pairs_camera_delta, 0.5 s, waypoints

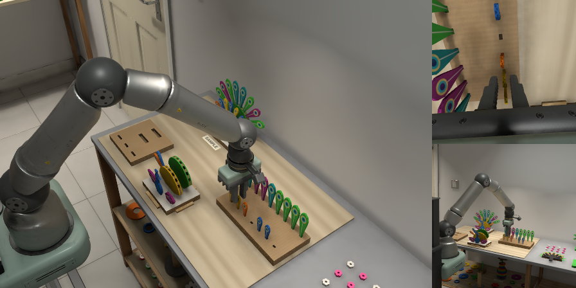R 63 145 1189, 0 76 65, -82 37 -43, 19. Camera 971, 0 -76 -65

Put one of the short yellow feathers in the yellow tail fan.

position x=+0 y=+7 z=+6 grip=-12
